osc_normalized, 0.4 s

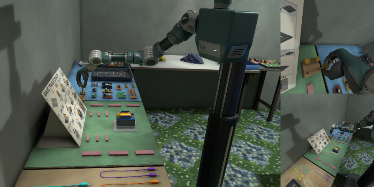R 497 -628 128, 0 0 -100, 42 -91 0, 18, tips 15 31 124, 23 64 125, 6 64 125, -10 42 57, -21 41 51. Base. Camera 897 803 644, -47 -81 -35, -88 48 7

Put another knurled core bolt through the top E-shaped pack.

[-0.109, 0.333, 0.176, -0.006, -0.004, 0.628, 0.94, 0.001, 0.025, -0.008, 0.001, -0.014, -0.006, 0.001, -0.008, 0.000, -0.006, 0.005, -0.004, 0.000, 0.000, 0.000, 0.000, 0.000, 0.000]
